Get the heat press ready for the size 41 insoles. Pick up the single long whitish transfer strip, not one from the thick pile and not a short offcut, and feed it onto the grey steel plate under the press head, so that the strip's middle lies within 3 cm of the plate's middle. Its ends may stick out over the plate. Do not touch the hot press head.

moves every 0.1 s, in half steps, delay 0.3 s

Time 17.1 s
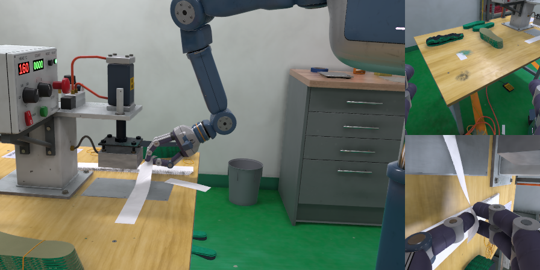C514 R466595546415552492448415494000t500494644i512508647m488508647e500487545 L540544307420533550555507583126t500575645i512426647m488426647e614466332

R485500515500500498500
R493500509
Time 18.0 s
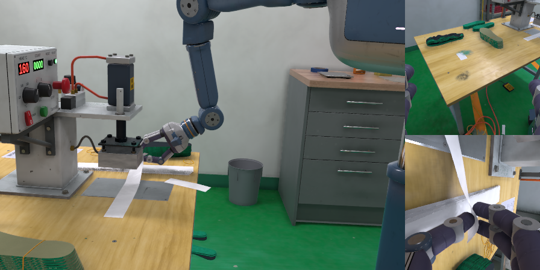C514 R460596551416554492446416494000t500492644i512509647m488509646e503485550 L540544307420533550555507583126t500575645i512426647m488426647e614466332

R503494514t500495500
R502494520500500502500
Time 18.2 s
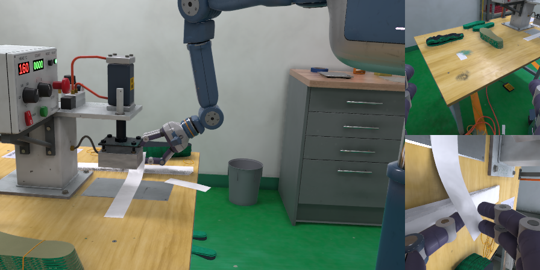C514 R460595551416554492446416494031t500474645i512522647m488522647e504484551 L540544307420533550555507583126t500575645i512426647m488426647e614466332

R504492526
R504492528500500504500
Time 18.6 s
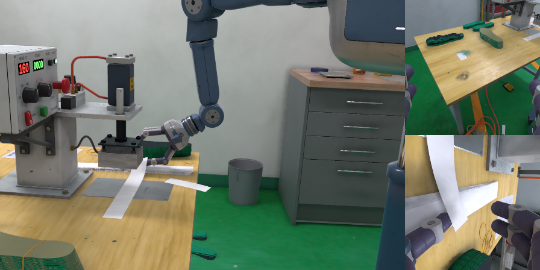C514 R460594555416554492447416494044t500469646i512529647m488530647e506483554 L540544307420533550555507583126t500575645i512426647m488426647e614466332

R519490532499500508500
R538488529499500508500
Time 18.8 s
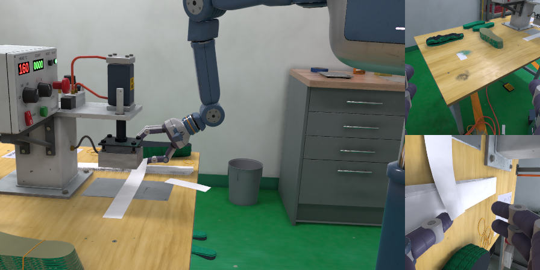C514 R460593558415552492449414495044t500469646i512530647m488530647e506484554 L540544307420533550555507583126t500575645i512426647m488426647e614466332

R554488523499500506500
R565490514500500504500
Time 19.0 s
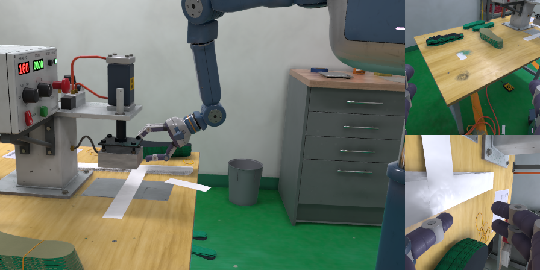C514 R461592562413549492451413495044t500469646i512530647m488530647e505486553 L540544307420533550555507583126t500575645i512426647m488426647e614466332

R562494507
R548500502500502502500
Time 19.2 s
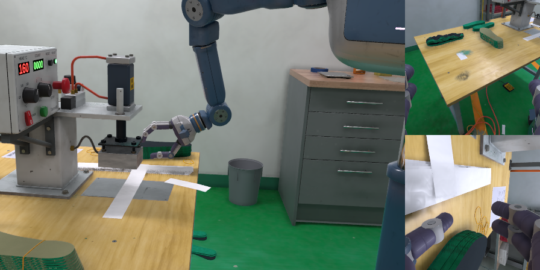C514 R467591564412547491453412495044t500469646i512530647m488530647e506487553 L540544307420533550555507583126t500575645i512426647m488426647e614466332

R534504501
R522504502500500502500
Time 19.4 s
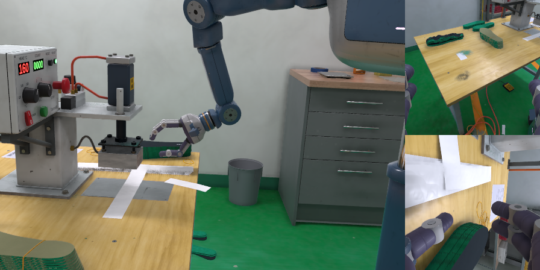C514 R474590565412547491454411495044t500469646i512530647m488530647e506488553 L540544307420533550555507583126t500575645i512426647m488426647e614466332

hold
hold
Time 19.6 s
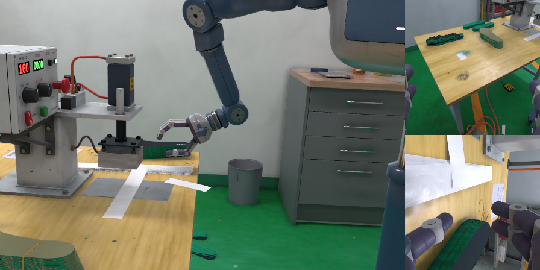C514 R477589565412546492454411495044t500469646i512530647m488530647e505490552 L540544307420533550555507583126t500575645i512426647m488426647e614466332

R504504502
hold
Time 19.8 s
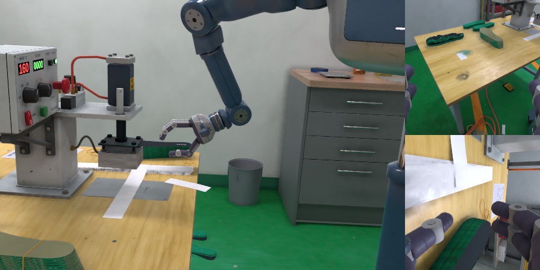C514 R478589565411546492455411495044t500469646i512530647m488530647e505491551 L540544307420533550555507583126t500575645i512426647m488426647e614466332

hold
hold
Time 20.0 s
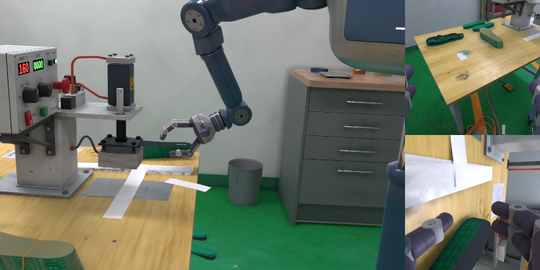C514 R478589565411546492455411495044t500469646i512530647m488530647e505492550 L540544307420533550555507583126t500575645i512426647m488426647e614466332

hold
hold
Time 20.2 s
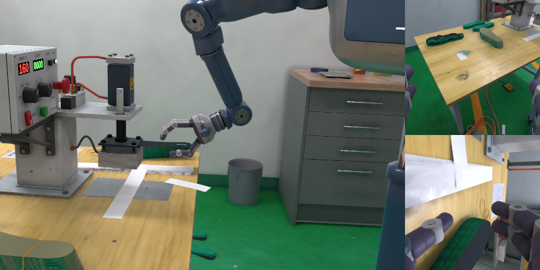C514 R478589565411546492455411495044t500469646i512530647m488530647e505492550 L540544307420533550555507583126t500575645i512426647m488426647e614466332

hold
hold
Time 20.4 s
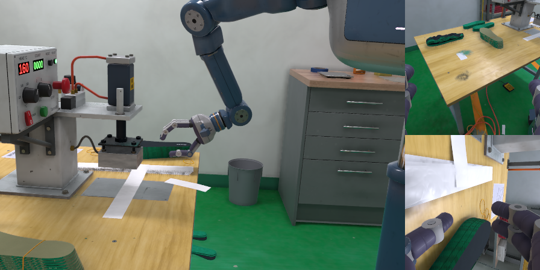C514 R478589565411546492455411495044t500469646i512530647m488530647e505492550 L540544307420533550555507583126t500575645i512426647m488426647e614466332

hold
hold
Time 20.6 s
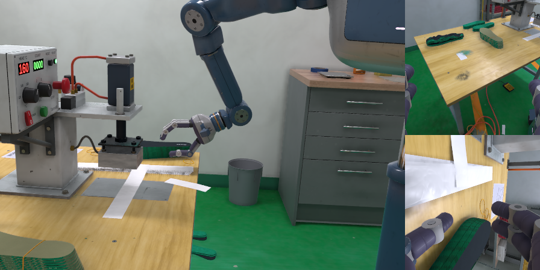C514 R478589565411546492455411495044t500469646i512530647m488530647e505492550 L540544307420533550555507583126t500575645i512426647m488426647e614466332

hold
hold
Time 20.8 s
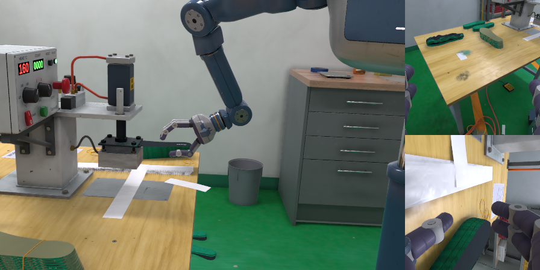C514 R478589565411546492455411495044t500469646i512530647m488530647e505492550 L540544307420533550555507583126t500575645i512426647m488426647e614466332

done
